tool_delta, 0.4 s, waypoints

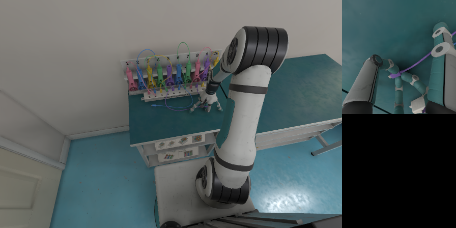R 225 747 561, 0 100 -1, -6 1 100, 11, tips 0 -14 131, 104 -33 137, 7 11 131, -8 11 132, -99 -32 141. Base. Head -10 56. Camera 756, 0 83 56, 100 0 0

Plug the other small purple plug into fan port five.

R500499478500500500489t500503499i489503506m499497498r501497498l498499498 B500499500
